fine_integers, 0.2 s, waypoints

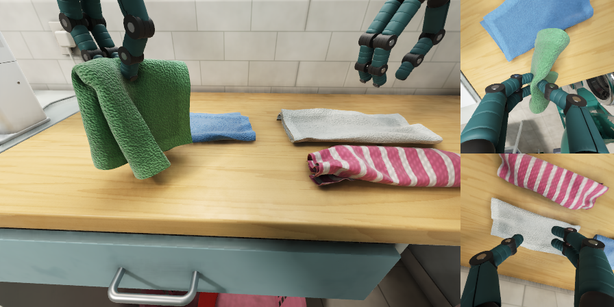R 514 -243 1004, 6 0 -100, -33 94 -2, 45, tips 0 -31 145, 12 31 147, -12 31 147. L 444 126 1025, 6 3 -100, -43 -90 -5, 5, tips 0 9 146, 12 -13 147, -12 -13 147. Base. Head 0 33. Camera 197 0 1062, 84 0 -54, 0 -100 0
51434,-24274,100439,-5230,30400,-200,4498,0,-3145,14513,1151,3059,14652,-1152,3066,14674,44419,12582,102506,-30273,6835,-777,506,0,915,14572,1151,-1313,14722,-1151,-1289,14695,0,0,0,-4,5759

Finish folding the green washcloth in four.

51418,-24283,100398,-5230,30403,-204,4497,0,-3132,14514,1152,3027,14634,-1151,3076,14668,45383,14589,102604,-29504,9003,-874,0,0,-453,13930,1151,-153,14271,-1151,-215,14330,-2,-1,0,1,5760
